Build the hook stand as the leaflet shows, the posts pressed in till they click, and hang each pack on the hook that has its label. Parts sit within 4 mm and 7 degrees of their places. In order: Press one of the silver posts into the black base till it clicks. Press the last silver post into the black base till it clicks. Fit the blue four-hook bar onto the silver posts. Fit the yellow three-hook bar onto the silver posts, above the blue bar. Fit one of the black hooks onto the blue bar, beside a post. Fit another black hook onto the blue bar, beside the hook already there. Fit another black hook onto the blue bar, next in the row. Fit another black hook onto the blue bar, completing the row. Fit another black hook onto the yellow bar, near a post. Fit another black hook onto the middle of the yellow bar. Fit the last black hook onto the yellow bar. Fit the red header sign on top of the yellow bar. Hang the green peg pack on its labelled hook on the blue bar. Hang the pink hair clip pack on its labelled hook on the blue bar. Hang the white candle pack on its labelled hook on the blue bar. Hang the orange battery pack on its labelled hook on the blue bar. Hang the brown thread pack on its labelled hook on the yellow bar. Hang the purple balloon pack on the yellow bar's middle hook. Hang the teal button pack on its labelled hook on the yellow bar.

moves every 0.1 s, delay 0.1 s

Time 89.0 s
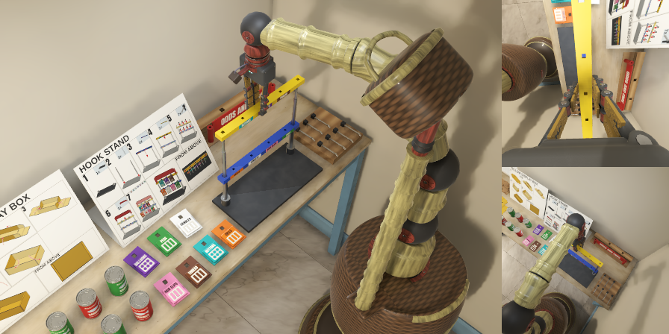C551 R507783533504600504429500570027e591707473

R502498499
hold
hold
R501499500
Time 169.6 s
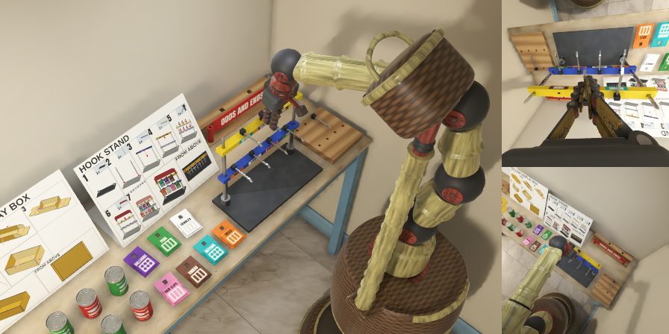C551 R517791527491596525429512431004e613705458

R504501498496499502500
R505501500495499501500
R504500501494499500500
R503499502493499499500
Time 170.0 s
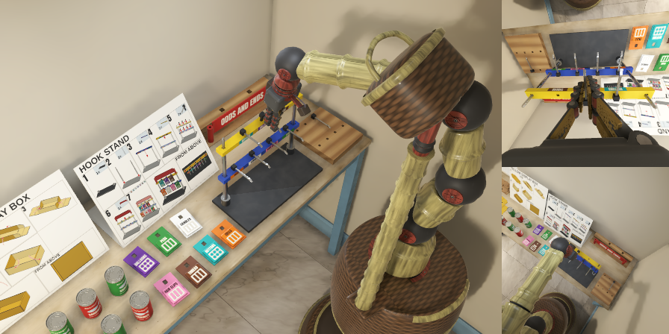C551 R518791526488597521429506430004e613705458

R502498503492499497500
R501498503492500496500
R501500503494500496500
R500502502496500497500
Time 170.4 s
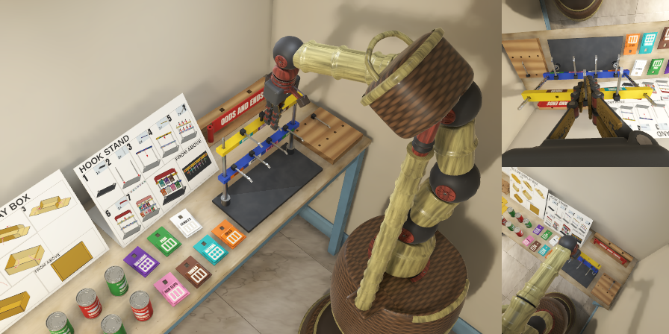C551 R518791528491599510430501429004e608704461

R501502502498500498500
R501503501499500499500
R501504501499500499500
R501504500
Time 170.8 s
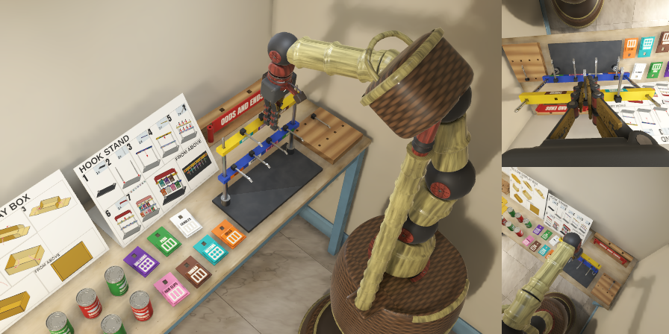C551 R517793528495600505430500428004e605705464

hold
hold
hold
R501498500500500501510
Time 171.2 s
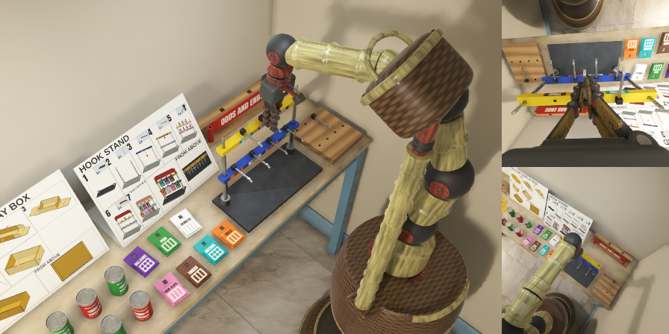C551 R517794528496600505430500428004e604705465

R501498500500500500508
R502498500500500500500
hold
hold
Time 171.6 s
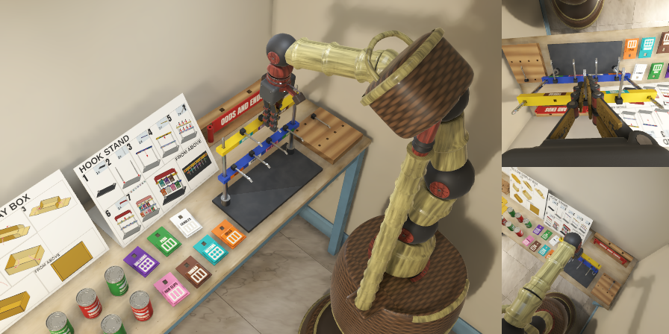C551 R517794529495600505430500428008e604705465

hold
R502497499
R503489498
R508482496
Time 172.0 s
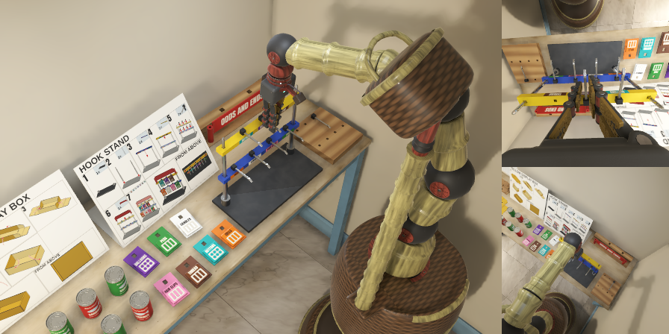C551 R518794528495600504430500428014e605705464

R520481495501500501500
R531489498502499502500
R535505511
R533521524501499501500
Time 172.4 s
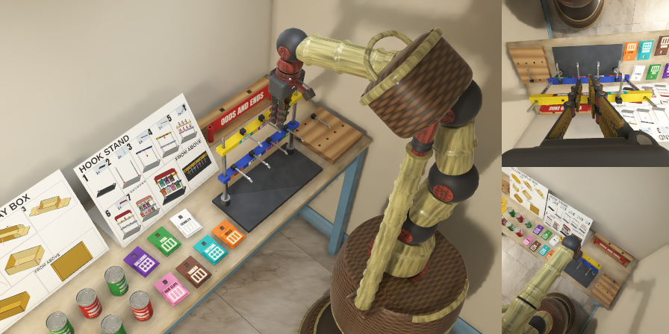C551 R526788527493600506431500428014e613704458

R530532530
R529534530
R529534529
R529533529
